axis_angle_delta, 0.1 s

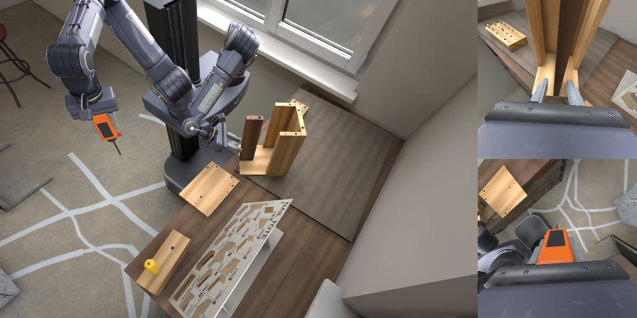R 101 -501 353, 0 0 -100, -50 -86 0, 42. L 348 -162 132, 62 54 -57, 65 -76 0, 38. Base. Camera 653 -681 970, -26 47 -84, 79 60 9

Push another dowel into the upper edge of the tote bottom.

right position: 0.0 0.0 0.1; gripper: 3.2
left position: -3.0 -0.9 0.9; rotation: -0.28 0.86 0.43 7.1; gripper: 1.9
base: 0.0 0.0 0.0
